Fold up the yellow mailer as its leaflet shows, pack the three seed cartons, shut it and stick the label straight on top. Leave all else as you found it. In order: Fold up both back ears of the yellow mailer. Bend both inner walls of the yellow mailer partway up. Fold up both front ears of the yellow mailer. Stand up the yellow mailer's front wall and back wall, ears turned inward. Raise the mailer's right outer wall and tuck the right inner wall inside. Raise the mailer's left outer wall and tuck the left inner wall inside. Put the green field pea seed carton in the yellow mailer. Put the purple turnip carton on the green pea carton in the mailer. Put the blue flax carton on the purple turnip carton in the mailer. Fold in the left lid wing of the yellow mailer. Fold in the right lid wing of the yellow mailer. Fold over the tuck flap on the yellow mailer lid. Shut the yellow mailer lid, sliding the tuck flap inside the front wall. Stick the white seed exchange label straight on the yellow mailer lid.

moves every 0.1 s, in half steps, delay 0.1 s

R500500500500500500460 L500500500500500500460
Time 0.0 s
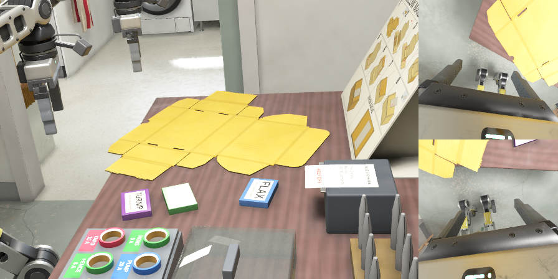C525 R415607511500600500513500401110e386565446 L445610601500600500513500401110e384566638

R513510518503506500460 L494510509497510500460
R531524544506516501460 L487526524493524500460
R545534563507522500473 L484538536488532501470
R549534568507524500500 L481540538487534502500
R549534565509524499500 L484528526490526500500
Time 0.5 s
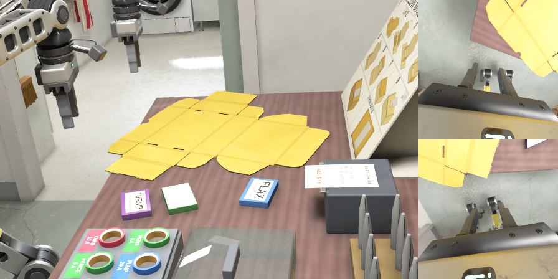C525 R423613522500600504499504400044e393564455 L442616607499600493492493401044e381571647

R549536565509522499500e535500552 L494514512
R535528549507516500500
R516512523504508499500 L500500500500500500500
hold
hold
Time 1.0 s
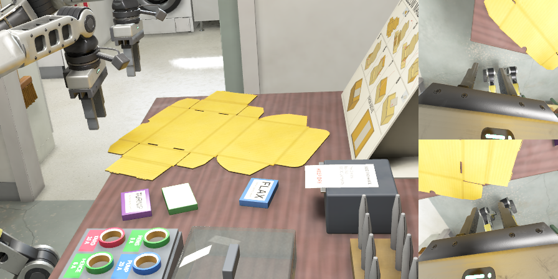C525 R431618532501600509487509401044e398565463 L441618609499600491487491401044e380573650

hold
B503500504
B512500514
B524501528
R502502503 B535501542
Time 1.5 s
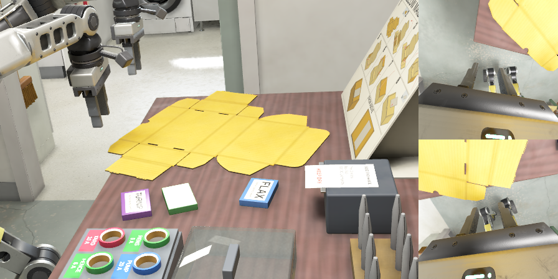C525 R436618537501600510491510401044e406565466 L443618614500600491491491401044e380573653

B544502554
L500500503 B552503564
R502500503 B558504571
B561504574
B562504575
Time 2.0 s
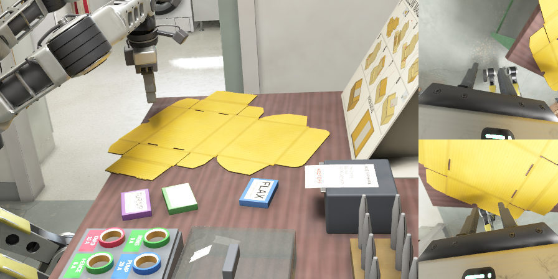C525 R462618572499600509515509402044e450565496 L451618648502600491515491401044e381573670

B560504573
B555504568
B549503560
B541502550
R499500498 B531501538
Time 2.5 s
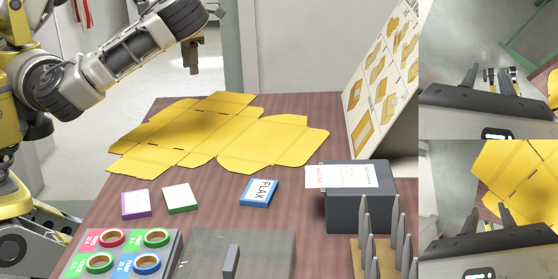C525 R480618612496600509537509408044e486565535 L451618683504600491537491408044e377573688

B519501524
R499498496 L500498497
B501500496
B499500485
B500500475
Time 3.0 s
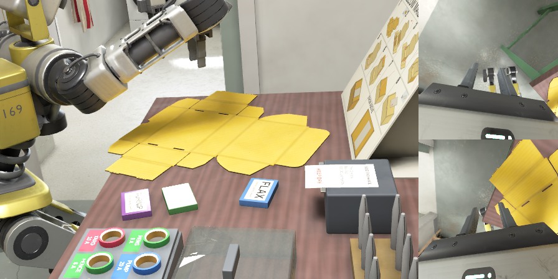C525 R483618617496600509540509409044e491565540 L452618688504600492540491409044e378573691

R502502499 L502502499 B500500465
B500500456
L503500498 B500500447
B501500440
B501500433
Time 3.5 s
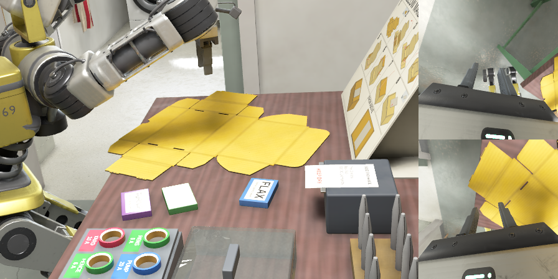C525 R489618599498600509524509403044e484565522 L471618674502600491524491403044e399573690

L500500500500502500500 B500500428
R499498498 B500500423
B500500420
B500500418
B500500418
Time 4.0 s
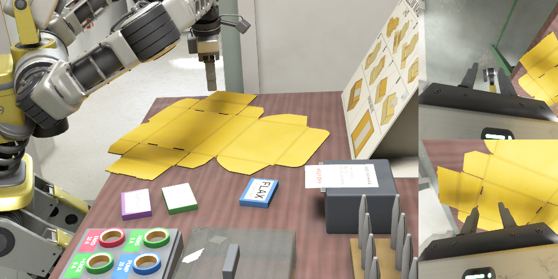C525 R491618567500600510495510401044e465565495 L496618644500600491494491401044e431573680

L499500498 B500500419
B500500422
L500500500 B500500425
R500500500 B500500430
B500500437
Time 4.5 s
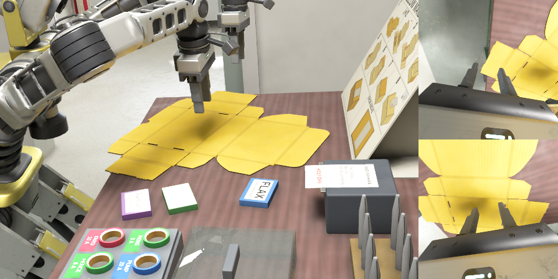C525 R485618536503600509467510406044e439565474 L511618609497600491466491406044e459573661

B500500444
B500500452
B500500461
R501500502 L500500503 B500500471
B500500481
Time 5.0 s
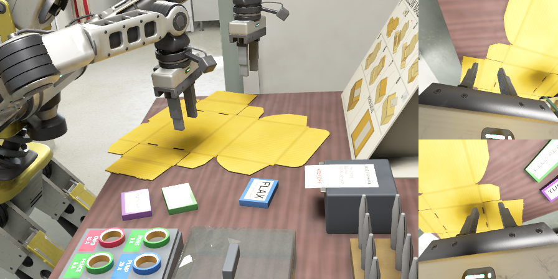C525 R477618519505600508452510413044e421565466 L515618587496600492451491413044e472573647

L500500503500498500500 B500500491
R501500502
L501500502
hold
hold
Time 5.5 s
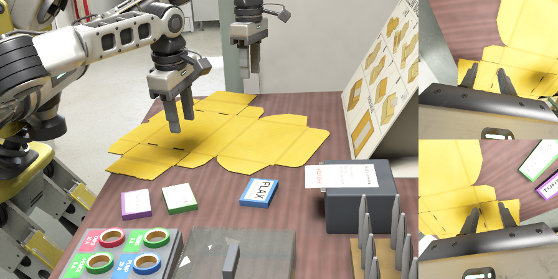C525 R476618518505600508451509413044e420565466 L515618585496600492451491413044e473573646

R499536498500500500492 L500536500500500500492
R499572498 L502572499
R499590498 L504590499
R499580498500502500500 L503582500500502500500
R499558498e508516497 L500558500e505518504
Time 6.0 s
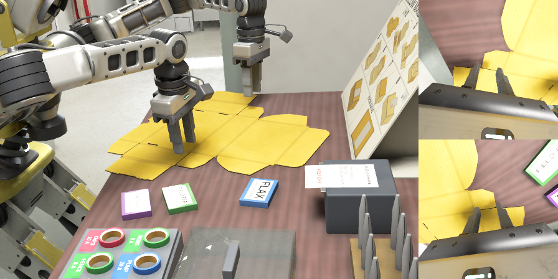C525 R476634518505600508450509414036e422571464 L515634585495600492450491414036e475580648

R499532498 L500532500
R500518500 L499518498
R500516500 L500518500
R500512500
hold
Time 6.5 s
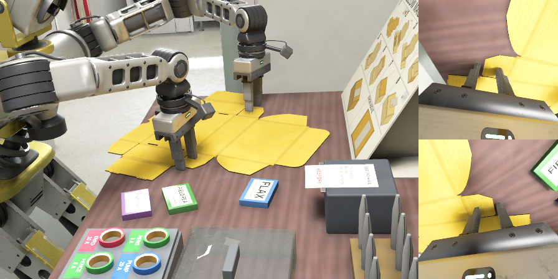C525 R476640518505600508450509414036e423573463 L515640585496600492450491414036e476582648

hold
R504504509 L496504491
R510502517 L490502483
R510496517 L490496483
R507488510503500498500 L495488489497500502500
R507472513507500495500 L492472486492500503500
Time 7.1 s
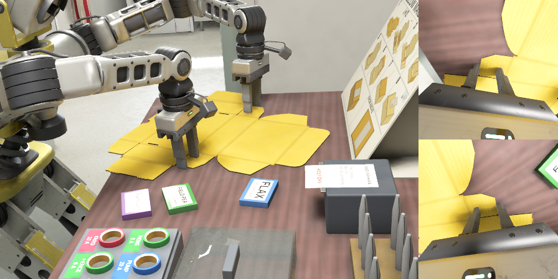C525 R477640519504600507450508414037e425572465 L514640584496600493450492414037e476581647

R509460516510500493500 L490460483491500504500
R514456522513500493500 L485458476489502505500
R517460527511498495500 L482462471490502507500
R519468533511498495500 L480470465490502507500
R521474536510500493500 L478476462490502507500
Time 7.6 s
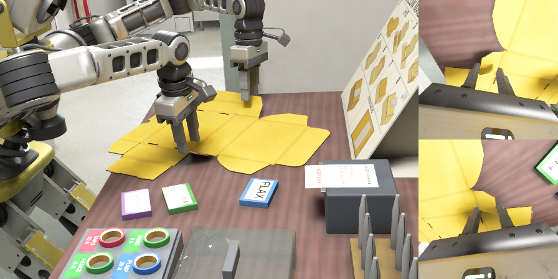C525 R479629523507599512450514414037e424570466 L513629580494599488451486414037e475578646

R524482540511500495500e512492516 L475484459489502508500e499492488
R525490541513498493500 L477492457487500507500
R526498543516500491500 L476500456484500509500
R527506545517500490500 L476508456482502513500
R526518543522500489500 L477518457479502515500
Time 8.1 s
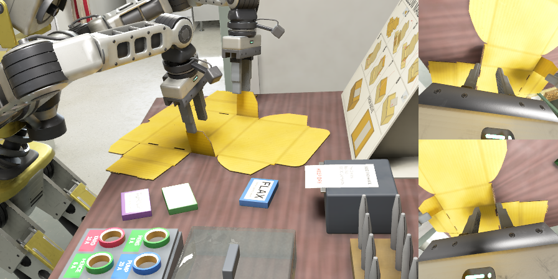C525 R485623532513597522451525416036e427569469 L507623571489597478452475416036e476578643

R524526540525498487500 L478526459474500516500
R520536535527500486500 L480536465474500516500
R517544527527500486500 L486542473474500516500
R514542522527500486500 L489540478473500517500
R511530519526500484500 L489530481472500515500
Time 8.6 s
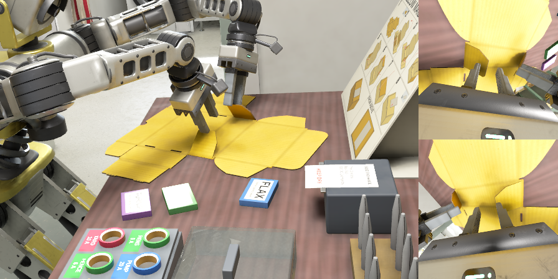C525 R490630541524587543456549425036e427579465 L502630561476587458456451425036e478588646

R507522513521500488500e488524479 L492524489481500511500
R502512503e493510490 L497512495491500504500
R498492497492500503500 L501490502507500495500e498478497
R496476491478500514500 L507472510521500488500
R489462481471500518500 L511460519528500485500
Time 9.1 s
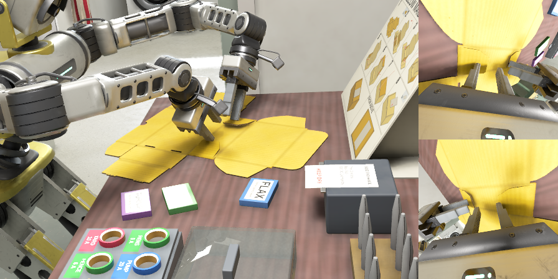C525 R491632543528583549459556428036e427578464 L501632560472583451458444428036e477588647

R483458473470500517500 L514460527530500483500
R481456467470500517500 L520458535530500483500
R473458465473500517500 L518458542529500482500
R447476481479500512500 L492476555522500486500
R422498494486500508500e471472491 L466498569514500492500
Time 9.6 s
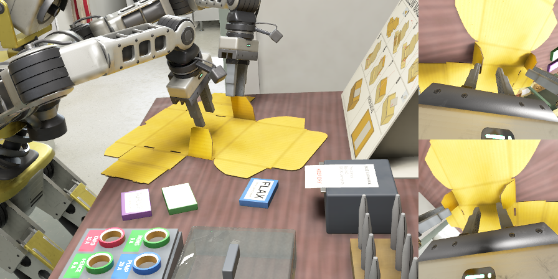C525 R485621535514596525452529417036e426568469 L504621569486596475452472417036e475577645

R413516489487500507500 L469516584511500495500
R417524471490500507500 L487524588511500495500e472504567
R425530453490500507500 L504528588509500496500e473512561
R429530442492500506500 L513530587509500496500e474516556
R431532441492500506500 L519532588509500496500e475518550
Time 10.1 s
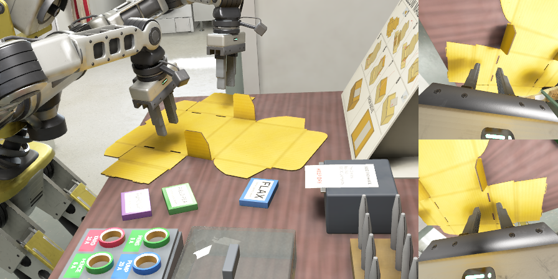C525 R464626528509598515450518415036e414567460 L500626591492598484451482415036e468579663

R434534442490500507500 L520534586509500496500e473520549
R440542447490500507500 L518540580508500494500e476522542
R449546456492500506500 L515546568509500496500
R469530473 L508532539
R489510491 L502512513
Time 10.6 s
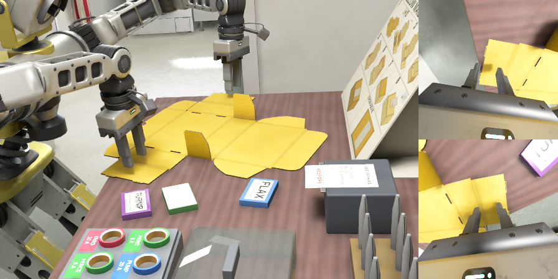C525 R448637514505600508450509414036e403574452 L504637611495600492450491414036e462584672

hold
hold
R499504491500498500500 L496504491
R494510482 L490508483
R492514481 L490512483
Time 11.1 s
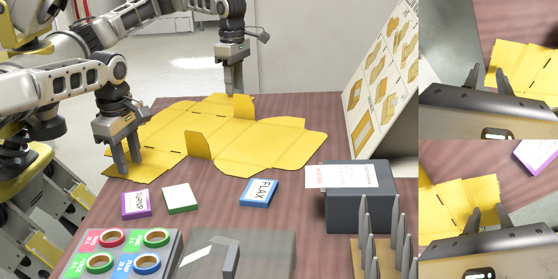C525 R447638513505600508450509414036e401575451 L504638611495600492450491414036e463584672

R495514489 L493514487
R503510505 L492510486
R510504515 L490504483
R509496513 L492496486
R507488510 L495488489
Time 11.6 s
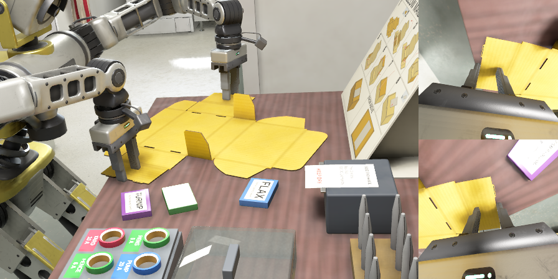C525 R447640512504600507450508414037e402575451 L502640607496600493451492413037e464584671

R507474513e500480507 L492474486
R509466516e503478510 L490466483
R514462522 L486464478
R517464527507500495500 L483468473494500502500
R519468530510500493500 L479470468489502505500
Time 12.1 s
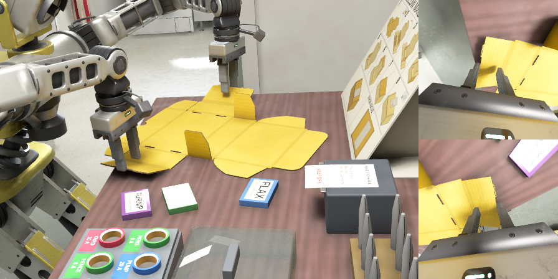C525 R448632514503600506450507414038e403571453 L501632606497600494451493413038e464581669

R522474534516498491500 L479476464485502510500
R524480540517498490500 L478484462484502512500e500494497
R525486541519498489500 L476490460481500511500
R526492543519498489500 L475496459481500511500
R526500543519500489500 L475502459482500513500
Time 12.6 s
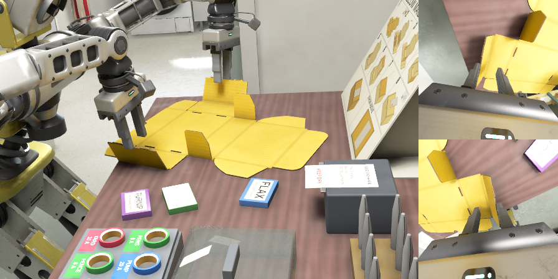C525 R452624521510598517451519415036e405569454 L496624597492598483451481415036e464579668

R525510541519500489500 L476510460482500513500
R522512538517498490500 L479512464482500513500
R516492526511498495500e505496504 L484492474
R503472518 L487470489
R468472518492500503500 L470470519508500494500
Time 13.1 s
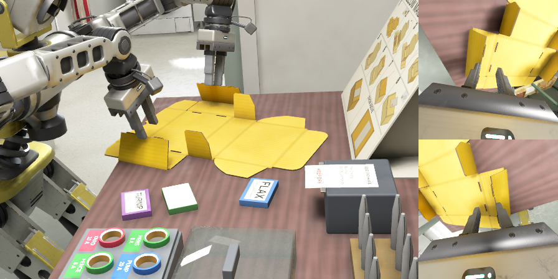C525 R458623530516594529453533418036e407569456 L491623589484595472453467418036e465580667

R433490523481500511500 L448490547519500489500
R417502528476500515500e510452535 L435504561522500486500e461490542
R415508526478500514500e512450538 L435510561522500486500e459492539
R432530519483500510500e518468532 L449530549517500490500
R455556513487500507500e527486525 L467554533513500493500
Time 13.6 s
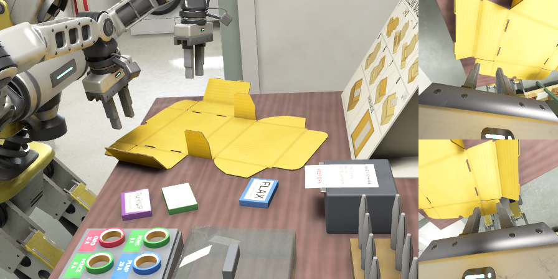C525 R440621536507599512451514414036e410558463 L477621601494599487451486414036e457579676

R479576508493500505500e534506517 L484576516
R492578503e535516512 L495580503503502500500
R500552500e522514504 L500552500
R500518500 L500518500
hold
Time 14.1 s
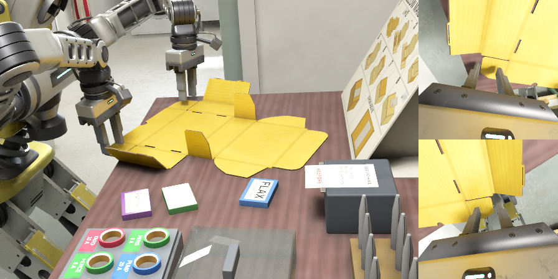C525 R436637537505600508450509414036e416560466 L474637604496600492450491414036e456584678

L500500500
hold
hold
R502510503 L502510503
R505520507 L502520503
R508516511 L497516495
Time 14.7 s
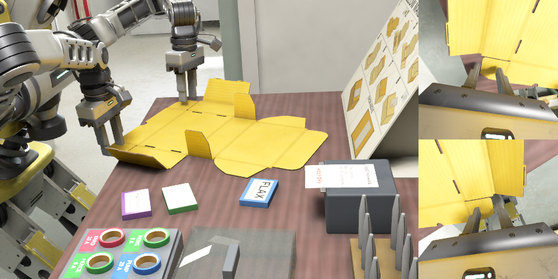C525 R436639538505600508451509414036e418561467 L474639605496600492450491414036e456585678

R509506516 L492506486
R507496513 L492496486
R506486508504500499500 L495488489497500502500
R511472512508500497500 L493474487493500505500
R512462516510500493500 L491464484491500504500
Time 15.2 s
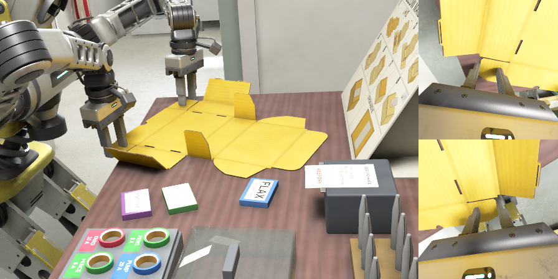C525 R436638539504600508450508414037e419560469 L474638603495600493450491414038e457583677

R515458524511500492500 L486460478489500505500
R518460529513500493500e490488503 L483464473489500505500
R522466534513500493500 L481470467489500508500
R524474537513500493500 L479478464489500508500
R525482539513498493500 L476484460489500508500
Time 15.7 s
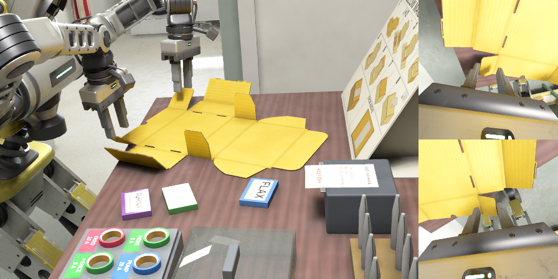C525 R439628544508599513450515415037e417557470 L471627599493599487451485414037e458580675

R526490540513498493500 L475492459489500508500
R527500545516498491500 L474500457485500510500
R527506545519500489500 L475508454479500512500e505504497
R525518541522500489500 L476516456476500515500
R525526539525500487500 L478526459474500516500
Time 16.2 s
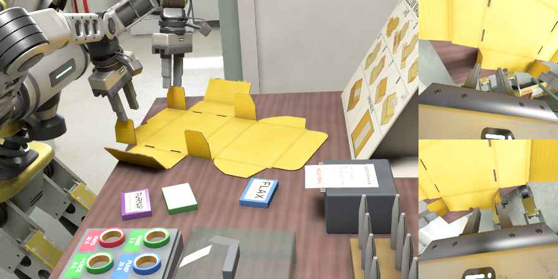C525 R445623555515596525452529417035e421557472 L465623588486596475452472417035e460579673

R521534532527500486500e507518493 L480534465473500517500
R516540526525500487500 L485542472473500517500
R515536524528500485500 L488538477472500515500
R508532519527500483500 L490530483473500514500
R504524509519500489500 L493524490480500510500
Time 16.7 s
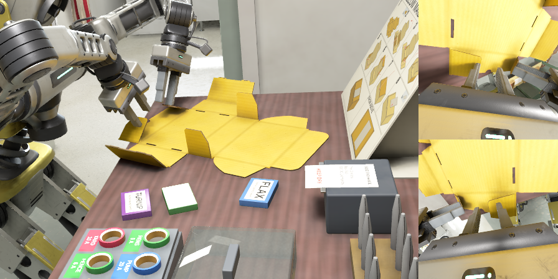C525 R450632563527584547458554427036e423563469 L460631580473584453458446427036e459589677

R502512503509500496500 L497512495489500505500
R500490497493500505500 L501490502507500495500
R496474491478500511500e491458526 L506476508523500488500
R490462483472500515500e487454527 L511464519530500483500
R484460474471500518500e486468518 L517460527529500482500
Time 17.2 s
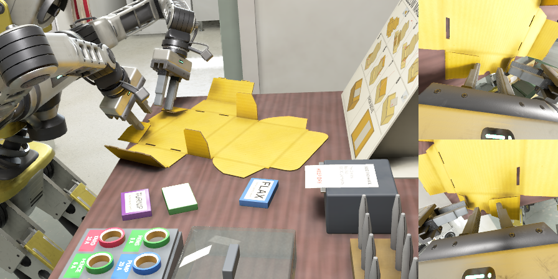C525 R450630562526586544457551426036e421558472 L460630581475586456457450425036e460585675

R480456465471498518500e485476510 L522456534529500482500
R479458461470498517500 L518458539530500483500
R489476457474500511500 L501474549532500482500
R502498454477500506500 L479496557533500481500e484468502
R511506453479500505500 L470506561533500481500
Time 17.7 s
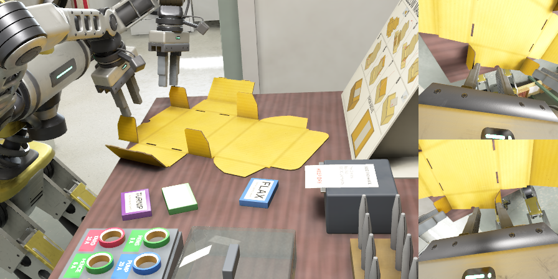C525 R446621552513597521452524416036e418554473 L463621591490598482451480415036e459575673

R510506456481502504500 L472508557532500482500
R507506473487502502500 L482506537519500489500
hold
hold
R500500500
